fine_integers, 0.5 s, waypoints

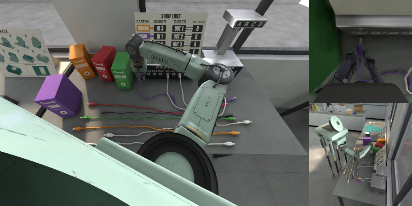R 658 316 66, 20 8 -98, 39 -92 0, 15. Base. Head 24 57. Camera 220 29 550, 50 22 -84, 41 -91 0
65845,31598,6617,-30190,-6117,-3355,1500,0,0,0,4191,9929

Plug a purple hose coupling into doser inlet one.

66477,31994,6461,-30192,-6133,-3350,913,7,4,0,4211,9907
